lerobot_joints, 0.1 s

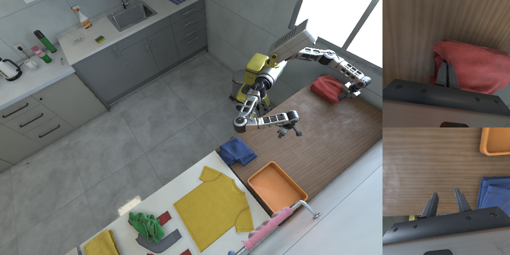R joints 106 89 -95 127 -83 99 50, 311 -355 182, 0 0 -100, -19 -98 0, 40. L joints 83 24 -92 45 89 -97 91, 551 258 61, -24 9 -97, -90 34 25, 3. Torso joints 365. Base. Camera 284 -1093 1345, -39 34 -86, 81 58 -14
{"right_j1.pos": 105.8, "right_j2.pos": 88.5, "right_j3.pos": -94.6, "right_j4.pos": 127.0, "right_j5.pos": -82.8, "right_j6.pos": 98.5, "right_j7.pos": 49.8, "right_grip.pos": 36, "left_j1.pos": 82.8, "left_j2.pos": 24.0, "left_j3.pos": -91.9, "left_j4.pos": 45.3, "left_j5.pos": 88.7, "left_j6.pos": -96.8, "left_j7.pos": 90.9, "left_grip.pos": 2, "t1.pos": 364.8, "forward.pos": 0.0, "left.pos": 0.0, "turn_left.pos": 0.0}

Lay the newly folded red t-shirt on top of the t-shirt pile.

{"right_j1.pos": 105.8, "right_j2.pos": 88.5, "right_j3.pos": -94.6, "right_j4.pos": 127.0, "right_j5.pos": -82.9, "right_j6.pos": 98.5, "right_j7.pos": 49.8, "right_grip.pos": 36, "left_j1.pos": 82.9, "left_j2.pos": 24.9, "left_j3.pos": -91.7, "left_j4.pos": 46.9, "left_j5.pos": 88.8, "left_j6.pos": -96.9, "left_j7.pos": 91.5, "left_grip.pos": 5, "t1.pos": 364.8, "forward.pos": 0.0, "left.pos": 0.1, "turn_left.pos": 0.0}
